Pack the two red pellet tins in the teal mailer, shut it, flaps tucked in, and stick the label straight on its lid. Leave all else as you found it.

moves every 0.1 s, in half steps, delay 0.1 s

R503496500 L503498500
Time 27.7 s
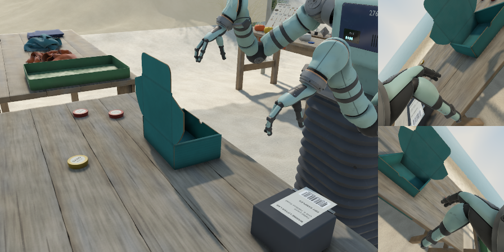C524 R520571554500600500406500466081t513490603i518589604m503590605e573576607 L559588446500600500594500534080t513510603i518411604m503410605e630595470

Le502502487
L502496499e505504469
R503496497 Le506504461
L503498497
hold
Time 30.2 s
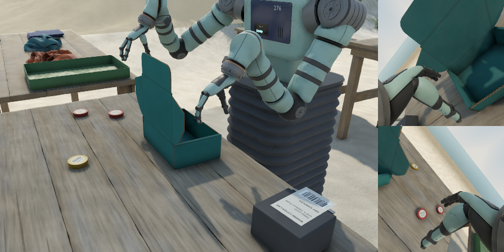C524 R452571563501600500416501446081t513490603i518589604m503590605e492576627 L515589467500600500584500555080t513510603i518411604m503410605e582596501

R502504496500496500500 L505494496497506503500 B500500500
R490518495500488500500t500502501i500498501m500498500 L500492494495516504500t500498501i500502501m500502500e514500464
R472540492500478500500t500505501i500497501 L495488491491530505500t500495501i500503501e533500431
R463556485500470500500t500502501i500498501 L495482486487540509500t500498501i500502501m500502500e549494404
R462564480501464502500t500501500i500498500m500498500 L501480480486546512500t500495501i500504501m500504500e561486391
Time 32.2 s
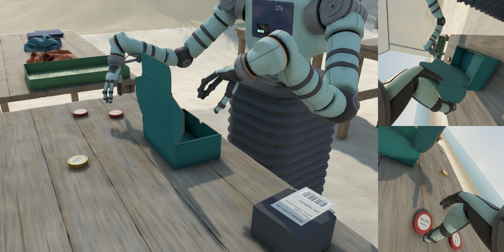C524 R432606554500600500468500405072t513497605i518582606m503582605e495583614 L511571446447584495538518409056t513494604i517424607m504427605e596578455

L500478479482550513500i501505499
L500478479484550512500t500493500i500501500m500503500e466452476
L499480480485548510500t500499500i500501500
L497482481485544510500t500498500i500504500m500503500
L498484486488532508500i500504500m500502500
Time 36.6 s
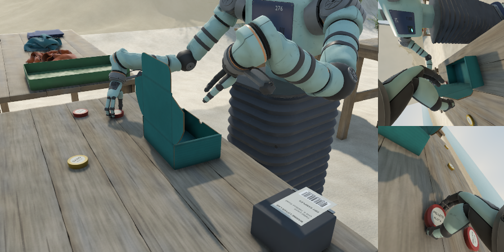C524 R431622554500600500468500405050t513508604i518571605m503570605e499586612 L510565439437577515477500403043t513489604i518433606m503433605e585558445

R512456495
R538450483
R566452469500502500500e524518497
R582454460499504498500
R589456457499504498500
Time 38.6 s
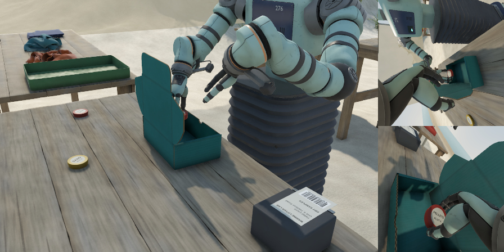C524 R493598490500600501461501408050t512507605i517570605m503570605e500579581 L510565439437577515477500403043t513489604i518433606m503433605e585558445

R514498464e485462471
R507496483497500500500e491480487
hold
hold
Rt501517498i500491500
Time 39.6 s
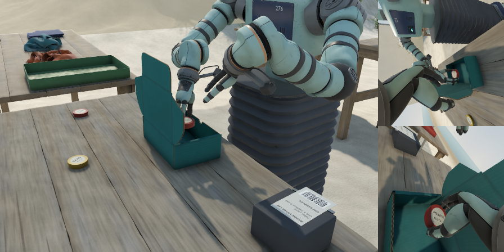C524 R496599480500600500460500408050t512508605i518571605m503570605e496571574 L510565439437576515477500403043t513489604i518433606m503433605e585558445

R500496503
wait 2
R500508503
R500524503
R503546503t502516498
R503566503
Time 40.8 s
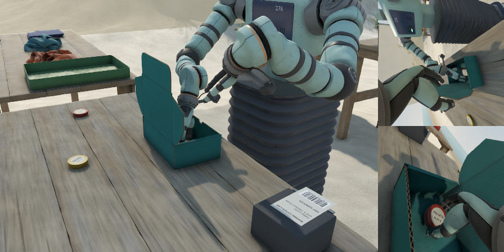C524 R496619480500600500460500408050t513508604i518571605m503570605e501577576 L510565439437576515477500403043t513489604i518433606m503433605e585558445

R500500503t500499500i500501500m500501500
Rt500499500i500501500
Rt500499500i500502500m500502500
Rt500498500i500502500m500503500
Rt500494500i500506500m500506500
Rm500506500
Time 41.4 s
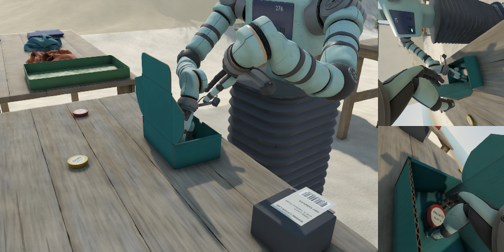C524 R496621480500600500460500408056t513505604i518574605m503573605e501578576 L510565439437576515477500403043t513489604i518433606m503433605e585558445

hold
hold
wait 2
R501484502
R501466502
R501440504
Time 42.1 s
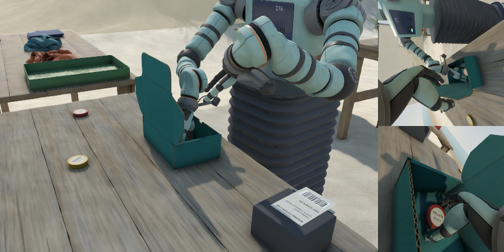C524 R496620480500600500460500408066t513500604i518578605m503578605e501578576 L510565439437576515477500403043t513489604i518433606m503433605e585558445

R500420506500502500500e478472493
R496416514500508500500e470466497
R491424526500514500500i500501500m501501500e474474504
R481444545500524500500
R476464564500536500500t499499500i500501500m500502500
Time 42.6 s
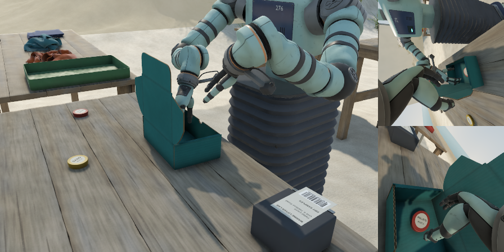C524 R495601483500600500455500411066t513500604i518579605m503579605e495572576 L510565439437576515477500403043t513489604i518433606m503433605e585558445

R469484580502546499500m500501500
R464496592502552499500t500499500i500501500m500501500
R462502597501556502500t500499500m500501500
R461504595501556502500t500499500i500502500
R457504591503552500500m500501500
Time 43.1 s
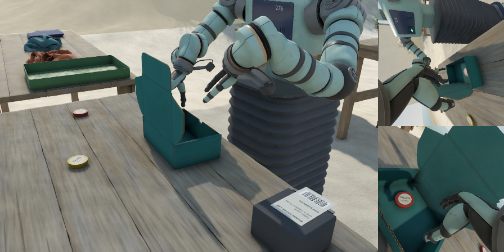C524 R486597504500600499422500438069t513498604i518580605m504580605e495579589 L510565439437576515477500403043t513489604i518433606m503433605e585558445

R453504586503548500500t500499500m500501500e516526539
R446506581501542502500e507516539
R440506574500536500500m500501500e502510538
R433506566502530499500e492498536
R426508559503522500500
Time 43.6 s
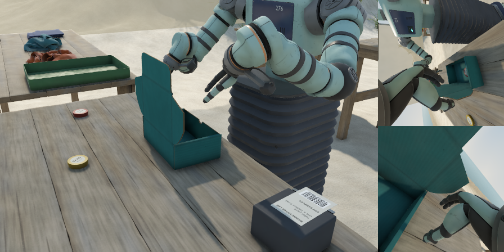C524 R472598526500600499403500476072t513497604i518582605m503581606e499585601 L510565439437576515477500403043t513489604i518433606m503433605e585558445

R420506551501516502500
R413506544500510500500
R410506536
R407506533
R407506533500500503500e466460525
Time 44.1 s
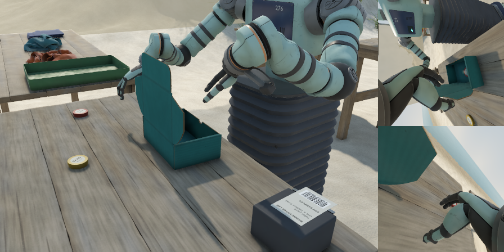C524 R449601539501600500401501489072t513497604i518582605m503582606e492579611 L510565439437576515477500403043t513489604i518433606m503433605e585558445

R404506533
R406506532
R406506532
R406506532
R407506530
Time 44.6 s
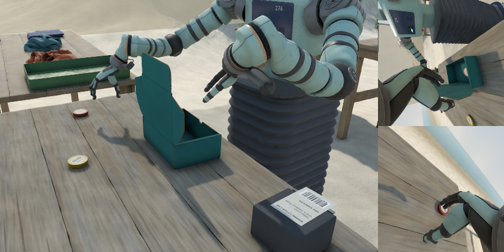C524 R425603547501600500401501489072t513497604i518582605m503582606e484569615 L510565439437577515477500403043t513489604i518433606m503433605e586558445

R410506531
R419506528
R442504521
R465500512
R486498505
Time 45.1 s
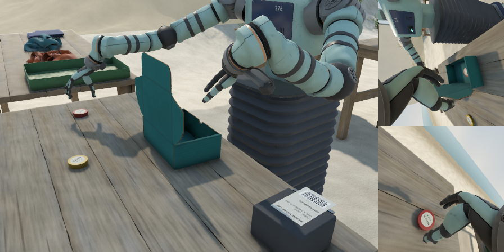C524 R401606555501600500401501489072t513497604i518582605m503582605e479561608 L510565439437577515477500403043t513489604i518433606m503433605e586558445

hold
R504498502
hold
hold
hold
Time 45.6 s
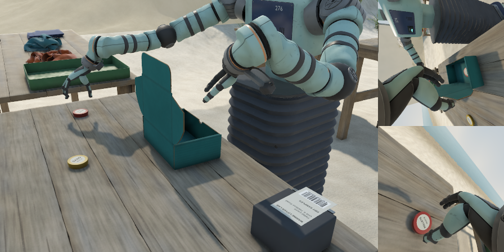C524 R397606556500600500401500489072t513497604i518582605m503582606e478560607 L510565439437577515477500403043t513489604i518433606m503433605e586558445

hold
R504496499
hold
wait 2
R504516502
R504538502
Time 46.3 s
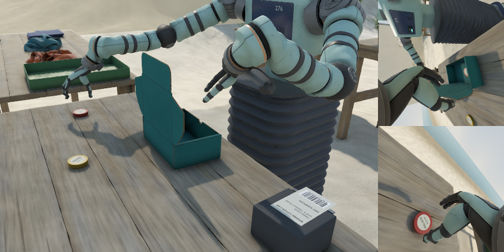C524 R397606556500600500401500489072t513497604i518582605m503582606e478560607 L510565439437577515477500403043t513489604i518433606m503433605e586558445

R503554500
R503558500t500503500i500497500m500498500
R503546500t500504501i500498501m500499500
R504528502t500509501i500495501m500497500
R504512502t500501500i499500500m500500499
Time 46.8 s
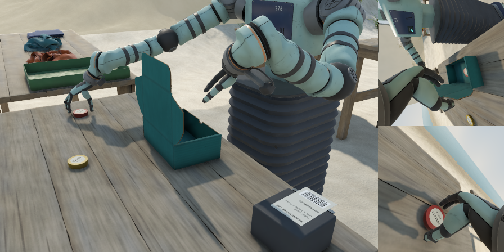C524 R398621556500600500401500489068t513500605i518580606m504581605e480563602 L510565439437577515477500403043t513489604i518433606m503433605e586558445

Rt500505500i500497500m500498500
Rt500509500i500494500m500497500
Rt500500499i500499499m500496500
Rt500503499i500495499m500492500
Rt500498499i500502499m500496500
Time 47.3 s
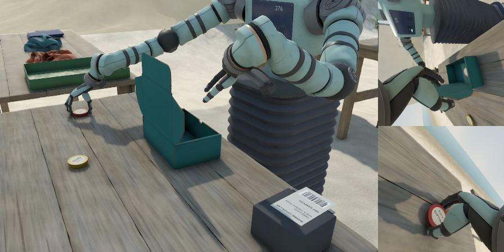C524 R398622556500600500401500489057t513506605i518575606m504576605e481563601 L510565439437577515477500403043t513489604i518433606m503433605e586558445

Rt500507500i500497500
Rt501514499i500493500m500497499
Rt501517498i500489500m500495499
Rt501515499m500494500
Ri499488500m500493500
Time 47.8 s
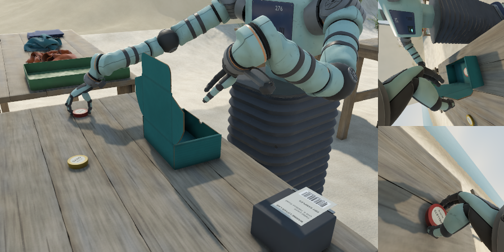C524 R398622556500600500401500489051t513510604i518573605m504573605e481563601 L510565439437577515477500403043t513489604i518433606m503433605e586558445

Rt500515498
hold
Ri500490499
R503494503
R503488503
R503478500
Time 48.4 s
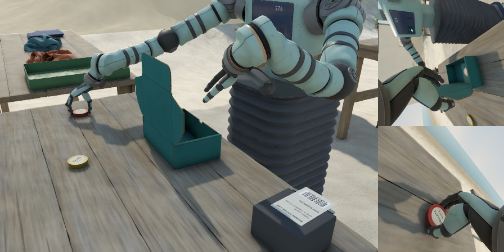C524 R398622556500600500401500489050t513509604i518572605m503572605e481563601 L510565439437577515477500403043t513489604i518433606m503433605e586558445

R503460500
R504444502
R504438502
R503440503e488478511
R503454500
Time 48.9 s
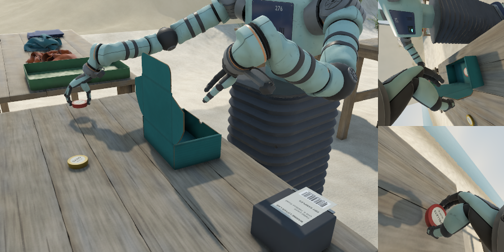C524 R398611556500600500401500489050t512509604i518572605m503572605e479562606 L510565439437577515477500403043t513489604i518433606m503433605e586558445

R501470502
R501484502
hold
hold
hold
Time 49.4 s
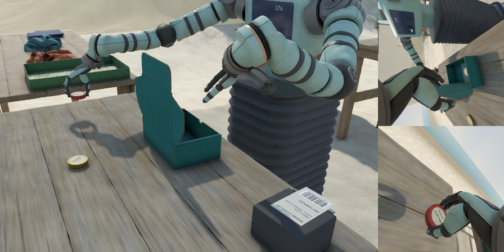C524 R397605556500600500401500489050t512509604i518572605m503572605e478559607 L510565439437577515477500403043t513489604i518433606m503433605e586558445

B498504497
B493516488
B488530477
B485539470
R515486493 L516498491 B484539470
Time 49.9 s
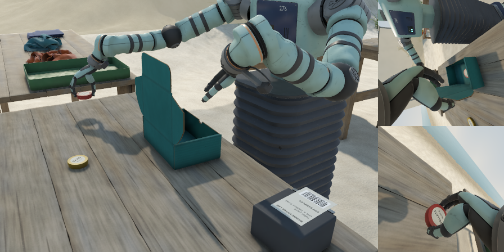C524 R404605561500600500400500494050t512509604i518572605m503572605e486559607 L511564439438577517472500404043t513489604i518433606m503433605e587558441

B487531476
B493517487
hold
hold
L495496510499500498500
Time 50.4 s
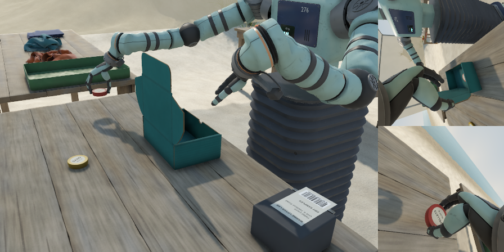C524 R415605563500600500400500499050t512509604i518572605m503572605e501559606 L514565435439576521467500406043t513489604i518433606m503433605e589558434

hold
hold
hold
hold
hold
